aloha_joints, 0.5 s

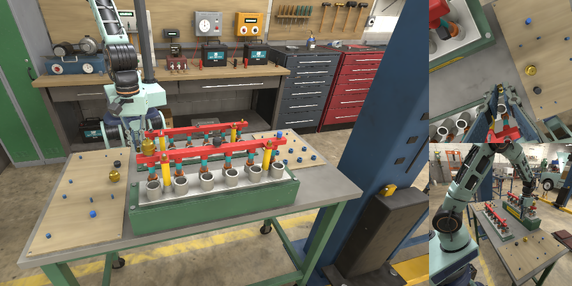R joints 26 29 22 100 -14 53 25, 519 -79 159, 0 -1 -100, -39 -92 1, 12. Torso joints 419. Base. Camera 1176 -174 567, -72 43 -54, 50 87 3
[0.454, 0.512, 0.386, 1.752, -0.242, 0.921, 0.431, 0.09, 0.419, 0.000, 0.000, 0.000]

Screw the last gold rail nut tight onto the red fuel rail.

[0.430, 0.294, 0.520, 2.004, -0.184, 0.897, 0.464, 0.06, 0.419, 0.000, 0.000, 0.000]
